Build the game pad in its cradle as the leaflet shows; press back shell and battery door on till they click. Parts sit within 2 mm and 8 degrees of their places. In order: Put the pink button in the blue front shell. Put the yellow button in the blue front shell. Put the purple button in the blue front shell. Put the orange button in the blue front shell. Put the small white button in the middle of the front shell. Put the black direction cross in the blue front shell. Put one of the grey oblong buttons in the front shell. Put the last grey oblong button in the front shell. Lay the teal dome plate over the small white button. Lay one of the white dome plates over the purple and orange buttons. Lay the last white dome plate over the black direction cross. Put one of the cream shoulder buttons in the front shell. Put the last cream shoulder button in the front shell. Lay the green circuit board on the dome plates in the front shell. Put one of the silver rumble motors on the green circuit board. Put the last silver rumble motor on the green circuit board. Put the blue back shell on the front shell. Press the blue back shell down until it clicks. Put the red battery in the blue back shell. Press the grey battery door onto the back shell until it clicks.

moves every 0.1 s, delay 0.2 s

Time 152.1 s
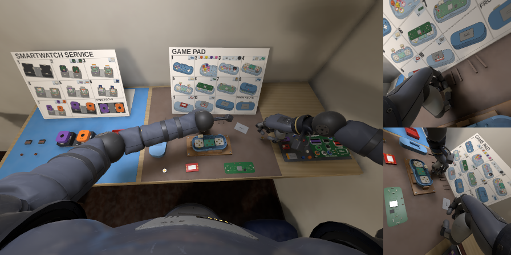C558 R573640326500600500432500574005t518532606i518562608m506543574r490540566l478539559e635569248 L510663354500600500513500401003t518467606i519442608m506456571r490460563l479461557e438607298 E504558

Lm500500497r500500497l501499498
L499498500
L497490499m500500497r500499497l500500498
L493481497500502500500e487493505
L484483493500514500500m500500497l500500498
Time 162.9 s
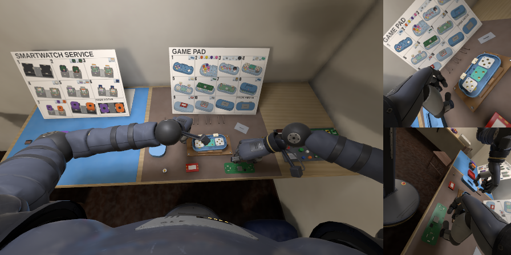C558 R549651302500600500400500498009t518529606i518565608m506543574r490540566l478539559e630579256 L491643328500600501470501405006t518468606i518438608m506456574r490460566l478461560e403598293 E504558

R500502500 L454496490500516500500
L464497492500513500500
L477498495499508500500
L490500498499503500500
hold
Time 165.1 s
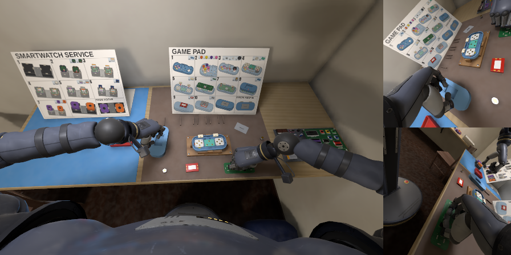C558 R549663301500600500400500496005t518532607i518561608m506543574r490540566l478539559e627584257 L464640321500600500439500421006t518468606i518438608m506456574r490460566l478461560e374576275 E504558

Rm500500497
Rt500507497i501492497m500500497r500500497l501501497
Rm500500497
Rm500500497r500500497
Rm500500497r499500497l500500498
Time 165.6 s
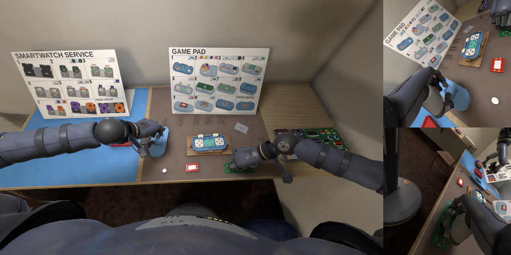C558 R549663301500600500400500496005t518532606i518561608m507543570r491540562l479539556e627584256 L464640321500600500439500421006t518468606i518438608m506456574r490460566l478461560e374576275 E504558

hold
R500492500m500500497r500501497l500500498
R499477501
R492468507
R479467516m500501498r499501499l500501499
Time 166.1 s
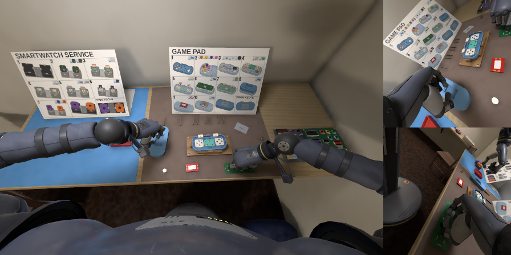C558 R549661300500600500400500496005t517532607i518561608m507543566r490540558l479540553e627583256 L464641321500600500439500421006t518468606i518438608m506456574r490460566l478461560e374576275 E504558

R468476527
R460489534 L499500501
R456497537m500501500r500502499l500501499e467517543
R455500537500501500500e464514542
R462503532
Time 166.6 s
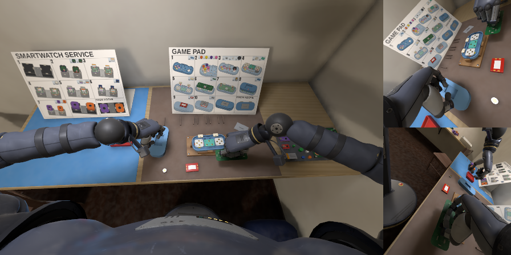C558 R536648311500600500400500496005t517532607i518561608m507544563r490542556l478541551e621586268 L463640321500600500439500421006t518468606i518438608m506456574r490460566l478461560e374576275 E504558

R472508523
R484509513
R494505505
hold
hold
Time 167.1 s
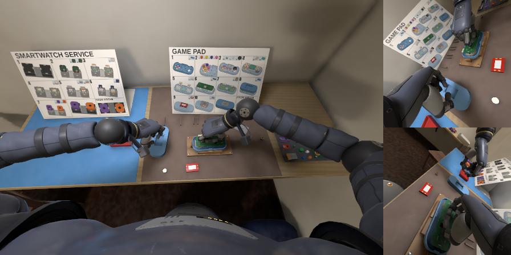C558 R519651326501600499400500497006t517532607i518561608m507545563r490543556l478542551e605592283 L464640321500600500439500421006t518468606i518438608m506456574r490460566l478461560e374576275 E504558

hold
R500503499500498500500
R500506499500497500500
R500506500
R500505500
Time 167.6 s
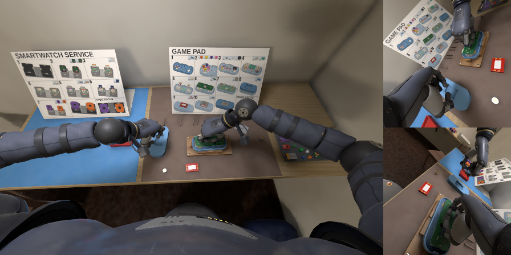C558 R518651326500600500400500496006t517532607i518561608m507545563r490543556l478542551e605592284 L463640321500600500439500421006t518468606i518438608m506456574r490460566l478461560e374576275 E504558

hold
hold
hold
hold
hold
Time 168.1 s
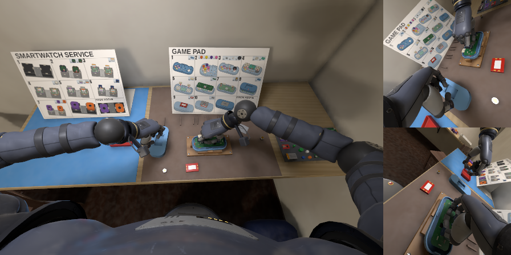C558 R518654326500600500400500494006t517532607i518561608m507545563r490543556l478542551e604593284 L463640321500600500439500421006t518468606i518438608m506456574r490460566l478461560e374576275 E504558

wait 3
Rt501506497i501493497
Rt501503499i501497499
Rt500499500i500501500
Rt500498500i500502500
Rt499497500i499503500
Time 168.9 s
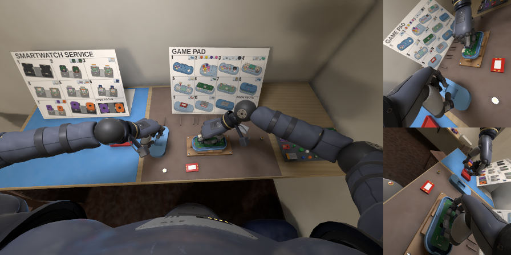C558 R518654326500600500400500494006t518532607i518560608m507545563r490543556l478542551e604593284 L463640321500600500439500421006t518468606i518438608m506456574r490460566l478461560e374576275 E504558

Rt500498500i499504500m500499502r500499502l500499501
Ri500502500m500499506r500498504l500499503
Rr500497505l501498506
Rm500500506r500499506l500500504
R504490501m500500506l500500502
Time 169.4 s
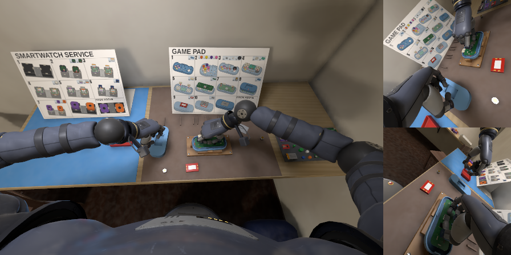C558 R518654326500600500400500494010t517529607i518564608m507544567r490542558l478541552e604593284 L463640321500600500439500421006t518468606i518438608m506456574r490460566l478461560e374576275 E504558

R509478501r500501503l500500502
R523478504500507500500r500500502
R540489506500518500500r500500502
R552497507500524500500l500500502
R556499508500524501500r500499501
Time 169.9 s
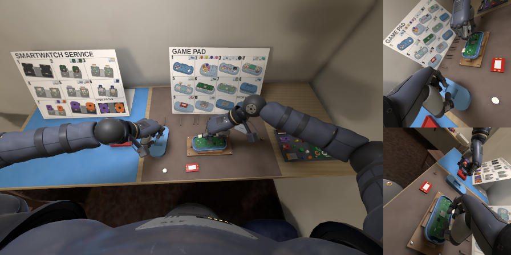C558 R526646327500600500400500502010t517529607i518564608m507544574r490541564l478540557e609589282 L464640321500600500439500421006t518468606i518438608m506456574r490460566l478461560e374576275 E504558

R556500508500523500500r500499501e529482468
R555501508500523500500l501499501e525481470
R555500509500523500500e521482472
R556500509500523500500
R554503508500522500500
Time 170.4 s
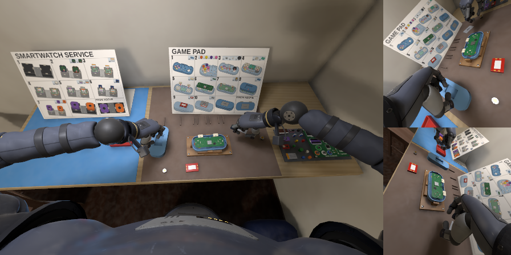C558 R555646332500600500411500545010t517529607i518564608m507544574r490540566l478539559e625581265 L463640321500600500439500421006t518468606i518438608m506456574r490460566l478461560e374576275 E504558

R552506508500522500500
R537514506500516499500
R518523503
R505521501
R500510500500500500500
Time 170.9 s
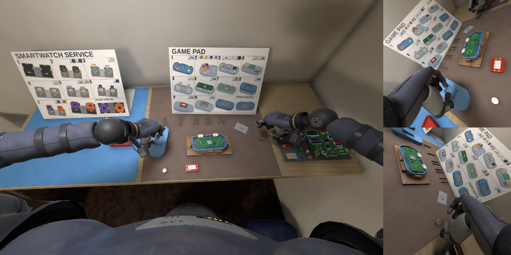C558 R580651336500600500432500574010t517529607i518564608m507544574r490540566l479539559e632575253 L463640321500600500439500421006t518468606i518438608m506456574r490460566l478461560e374576275 E504558

hold
hold
R500499500
hold
hold
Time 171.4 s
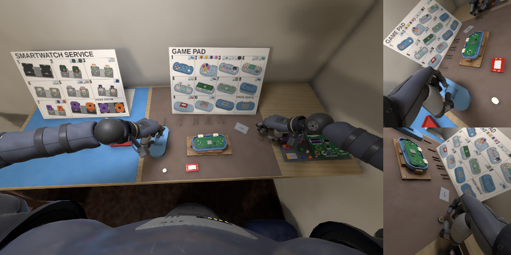C558 R580655336500600500433500574010t517529607i518564608m507544574r490540566l479539559e631577254 L463640321500600500439500421006t518468606i518438608m506456574r490460566l478461560e374576275 E504558

R500499501
hold
hold
hold
R498509500
R497517499
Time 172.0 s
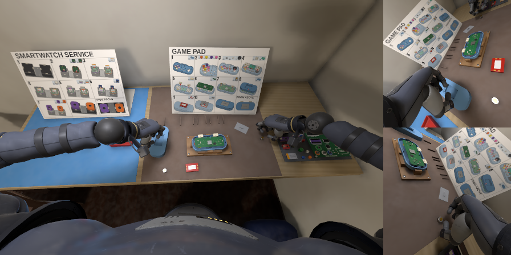C558 R581654336500600500433500574010t517529607i518564608m507544574r490540566l479539559e631577254 L463640321500600500439500421006t518468606i518438608m506456574r490460566l478461560e374576275 E504558

R498517499
R499512500
R499507500
hold
hold
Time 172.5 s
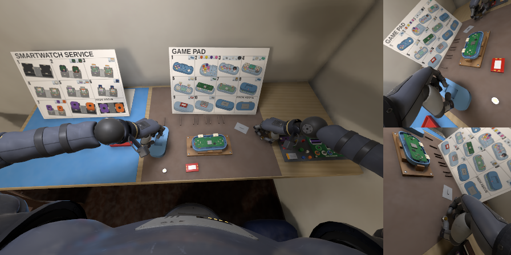C558 R580661336500600500432500574010t517529607i518564608m507544574r490540566l479539559e629580255 L463640321500600500439500421006t518468606i518438608m506456574r490460566l478461560e374576275 E504558

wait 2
Rt500504500i500495500
Rt500505500i500494500
hold
Rt500503500i501494500
Rt500498499i500498499
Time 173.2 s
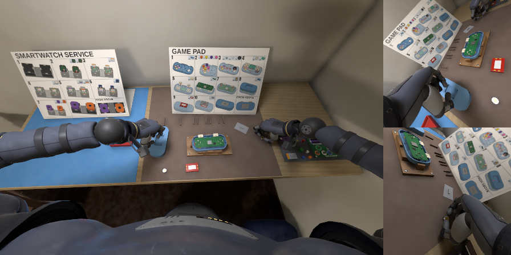C558 R580661336500600500433500574005t517532607i518561609m507544574r490540566l479539559e629580255 L463640321500600500439500421006t518468606i518438608m506456574r490460566l478461560e374576275 E504558

Rt501501498i501496497m500500499r500500499l500500499
Rt501502497m500500497r500500497l501500497
Rt501505498i501496498
Rt500504498m500500497r500500497
Rm500500497r500500497l500500498
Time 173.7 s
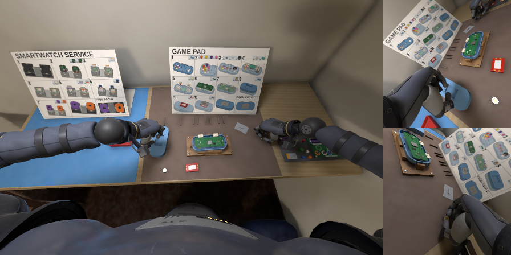C558 R580661336500600500433500574004t518532606i518558608m507544573r490540565l479539558e629580255 L463640321500600500439500421006t518468606i518438608m506456574r490460566l478461560e374576275 E504558

Rm500500497l500500498
Rm500500497r500500497l500500498
Rm500500497l500501498
R500501499
Rt499503498m500501498r500501498l500501498
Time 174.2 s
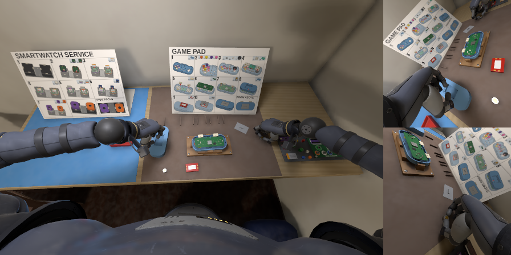C558 R580661336500600500433500574003t518533606i519559608m507544568r490540561l479539555e629580255 L463640321500600500439500421006t518468606i518438608m506456574r490460566l478461560e374576275 E504558

hold
hold
R500486499m500500499r499502499l500501499
R497472499
R485465498
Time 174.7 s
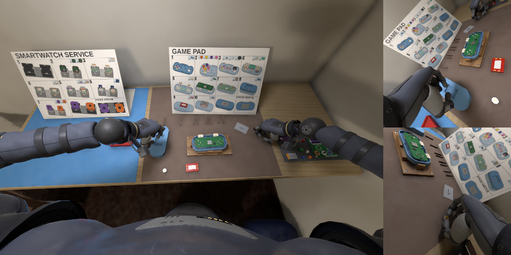C558 R580661336500600500432500574004t518533606i519559608m507545565r490540558l479540552e629580255 L463640321500600500439500421006t518468606i518438608m506456574r490460566l478461560e374576275 E504558

R468469495
R456481493500501500500
R448494492500502500500e490513514
R445499491e486519517
R445499491500501500500e482524518
